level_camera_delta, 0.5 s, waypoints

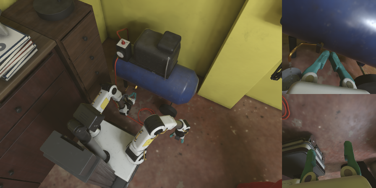R 259 1351 370, -9 99 -15, 88 0 -48, 72. L -55 1475 798, 41 10 90, 91 -10 -40, 0. Camera 1722, 0 88 48, 100 0 0

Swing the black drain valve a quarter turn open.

R500500500 L475484451501500499572
